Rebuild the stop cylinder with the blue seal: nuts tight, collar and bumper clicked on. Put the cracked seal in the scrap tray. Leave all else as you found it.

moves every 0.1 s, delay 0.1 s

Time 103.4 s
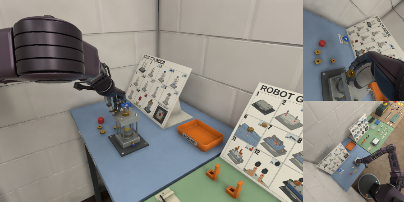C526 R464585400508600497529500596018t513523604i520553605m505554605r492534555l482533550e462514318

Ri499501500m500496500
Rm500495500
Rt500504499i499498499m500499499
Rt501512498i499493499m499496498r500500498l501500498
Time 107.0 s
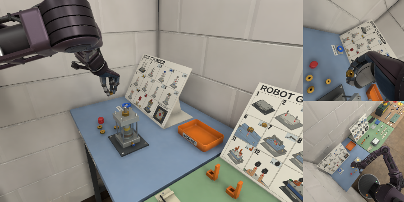C526 R456574422507600496544500590014t512524604i520551606m505550605r491536547l482535543e462506340

R490518521500520500500e496511539
R491527521500519500500e495517540
R493540516500514500500e496527534
R495551510500509500500t502509497e498537524
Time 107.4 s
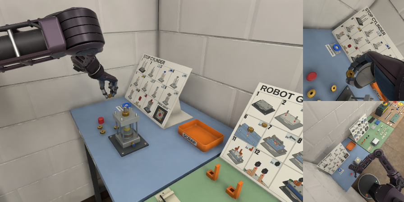C526 R453582430506600494566500575014t512524604i520551606m505550605r491536547l482535543e460510355

R497557504t502510497i498492497e498541517
R499557501t502512497m500497499
R499553499t502511497i498491497
R498547499e495532508
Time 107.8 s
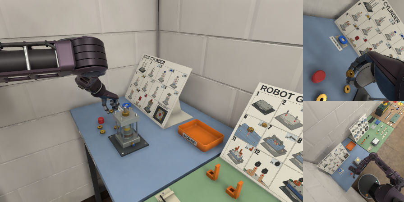C526 R452604431505600494570501571014t512524604i520551605m505550605r491536547l482535543e459525363

R498535500e495525506
R498523500e497521500
R499511500e499515497
Rt501507498i499493497m500499499
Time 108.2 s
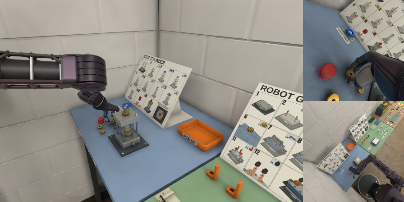C526 R452617431505600494570501571014t512524604i520551605m505550605r491536547l482535543e457537365

R499500500t502509498i499494498
Rt502510498i499493498
Rt502509498i499494498m500499500
R499500500t501504499i500497499
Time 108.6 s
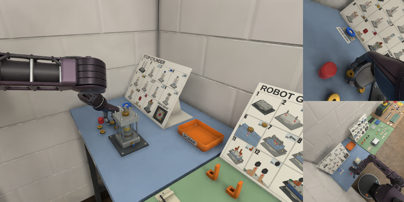C526 R452618431505600494570500571014t512523604i520551605m505550605r491536547l482535543e457538364

Rt500499500i500500499m500499500
Rt500498500i500502500m500502500
Rt500496500i500504500m500505500
Rt500490500i500513500m500515500r500500501l500500501
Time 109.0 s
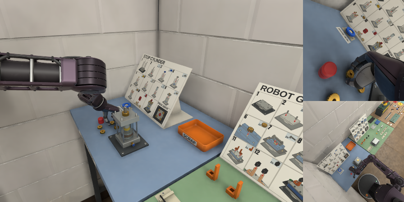C526 R452618431505600494570500571017t512521604i520552605m505551605r491536547l482535543e457538364

Rt500478500i501528500m500524500r500498505l500498504
Rt500471499i500542496m500532500r500499504l500499503
Ri499538493m500526500r500498504l501499505
Ri498519495r500500504
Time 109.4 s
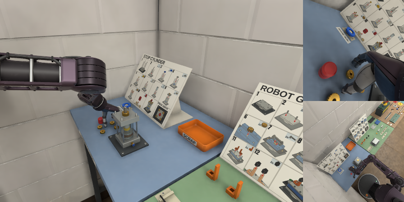C526 R452618431505600494570500571074t512497605i521587605m505579606r492534551l482534546e457538364

Ri500499501l501499503
Ri501493503r500501503l500499502
Ri501493503r500500502l500500501
Rl500500501
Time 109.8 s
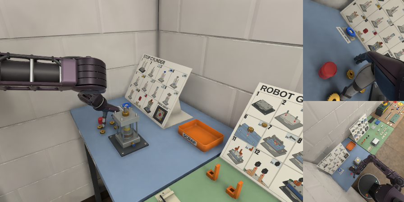C526 R452618431505600494570500571080t512490603i520592603m505589605r492534555l482533549e457538364

hold
R499494500
R499484500
R499469500
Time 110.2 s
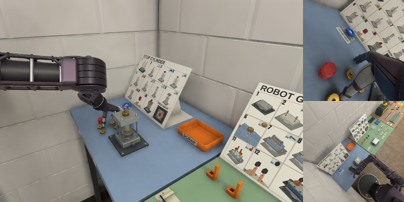C526 R452616431505600494570500571080t512489603i520589604m505589605r492534555l482533550e458538364

R499456501e505470495
R499448501e505462495
R499445501e502459495
R500444499
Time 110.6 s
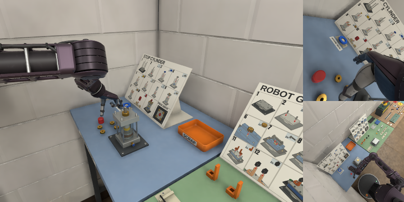C526 R452599431505600494570500571080t512489603i520589604m505589605r492534555l482533550e459527362

R501445496500501500500
R507448487500503500500
R514456477501504501500e503471468
R522468466501506501500e504477458
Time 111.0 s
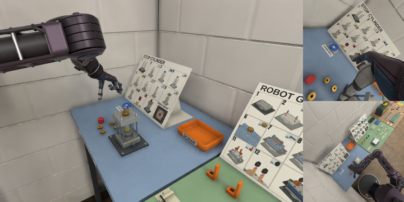C526 R454578428505600495572500570080t512489603i520589604m505589605r492534555l482533550e460513356

R526482459502507502500
R529492455502508502500
R530498453502509502500
R528505456502508502500
